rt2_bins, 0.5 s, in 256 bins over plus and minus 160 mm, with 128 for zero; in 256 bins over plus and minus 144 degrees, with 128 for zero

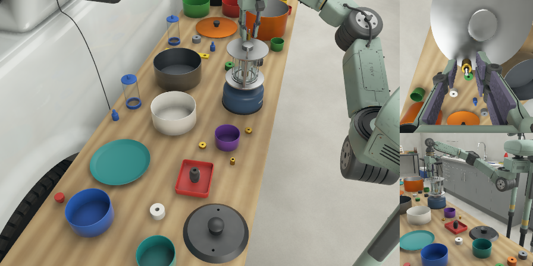R 784 -201 256, 0 0 -100, 51 86 0, 29. Base. Camera 108 636 847, 52 -47 -71, -68 -74 -1

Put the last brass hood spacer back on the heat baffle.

0 117 141 173 128 128 128 193 128 128 128
